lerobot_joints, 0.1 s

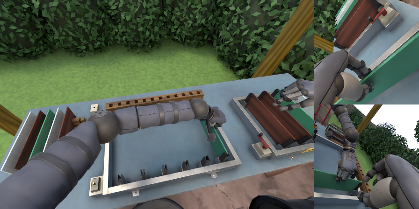R joints -4 62 34 77 124 -103 -76, 385 -500 275, 18 47 -87, 32 81 50, 10, tips 15 29 125, 15 65 125, 6 43 74, -10 41 66, -21 39 60. L joints 65 -16 -92 66 56 -43 -2, 432 -310 102, 19 -7 -98, -5 100 -8, 1, tips 14 -37 124, 24 -53 125, 7 -53 125, -11 -43 56, -22 -42 51. Torso joints 752. Base. Camera 127 -11 660, 64 -9 -76, -13 -99 0
{"right_j1.pos": -4.2, "right_j2.pos": 62.2, "right_j3.pos": 33.7, "right_j4.pos": 76.7, "right_j5.pos": 124.4, "right_j6.pos": -103.4, "right_j7.pos": -75.7, "right_grip.pos": 11, "right_thumb_x.pos": 14.7, "right_thumb_y.pos": 28.6, "right_thumb_z.pos": 124.8, "right_index_x.pos": 15.4, "right_index_y.pos": 64.8, "right_index_z.pos": 125.3, "right_middle_x.pos": 6.2, "right_middle_y.pos": 43.2, "right_middle_z.pos": 74.1, "right_ring_x.pos": -9.6, "right_ring_y.pos": 40.6, "right_ring_z.pos": 66.3, "right_little_x.pos": -21.0, "right_little_y.pos": 38.9, "right_little_z.pos": 59.6, "left_j1.pos": 64.9, "left_j2.pos": -16.0, "left_j3.pos": -91.6, "left_j4.pos": 66.5, "left_j5.pos": 56.1, "left_j6.pos": -43.3, "left_j7.pos": -2.2, "left_grip.pos": 1, "left_thumb_x.pos": 14.3, "left_thumb_y.pos": -37.2, "left_thumb_z.pos": 123.9, "left_index_x.pos": 24.0, "left_index_y.pos": -53.3, "left_index_z.pos": 125.0, "left_middle_x.pos": 6.6, "left_middle_y.pos": -53.5, "left_middle_z.pos": 124.9, "left_ring_x.pos": -10.5, "left_ring_y.pos": -43.3, "left_ring_z.pos": 55.5, "left_little_x.pos": -22.1, "left_little_y.pos": -42.0, "left_little_z.pos": 50.9, "t1.pos": 752.1, "forward.pos": 0.0, "left.pos": 0.0, "turn_left.pos": 0.0}

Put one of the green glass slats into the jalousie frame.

{"right_j1.pos": -4.2, "right_j2.pos": 62.2, "right_j3.pos": 33.8, "right_j4.pos": 76.7, "right_j5.pos": 124.4, "right_j6.pos": -103.4, "right_j7.pos": -75.7, "right_grip.pos": 11, "right_thumb_x.pos": 14.9, "right_thumb_y.pos": 29.1, "right_thumb_z.pos": 124.0, "right_index_x.pos": 15.5, "right_index_y.pos": 63.7, "right_index_z.pos": 125.5, "right_middle_x.pos": 6.1, "right_middle_y.pos": 43.3, "right_middle_z.pos": 74.3, "right_ring_x.pos": -9.7, "right_ring_y.pos": 40.7, "right_ring_z.pos": 66.3, "right_little_x.pos": -20.7, "right_little_y.pos": 38.9, "right_little_z.pos": 59.6, "left_j1.pos": 65.6, "left_j2.pos": -16.0, "left_j3.pos": -91.0, "left_j4.pos": 67.2, "left_j5.pos": 56.6, "left_j6.pos": -44.2, "left_j7.pos": -2.0, "left_grip.pos": 6, "left_thumb_x.pos": 14.3, "left_thumb_y.pos": -34.2, "left_thumb_z.pos": 123.9, "left_index_x.pos": 24.0, "left_index_y.pos": -56.3, "left_index_z.pos": 125.0, "left_middle_x.pos": 6.6, "left_middle_y.pos": -56.5, "left_middle_z.pos": 124.9, "left_ring_x.pos": -10.7, "left_ring_y.pos": -43.7, "left_ring_z.pos": 55.4, "left_little_x.pos": -21.4, "left_little_y.pos": -41.1, "left_little_z.pos": 51.6, "t1.pos": 752.3, "forward.pos": 0.0, "left.pos": 0.0, "turn_left.pos": 0.0}
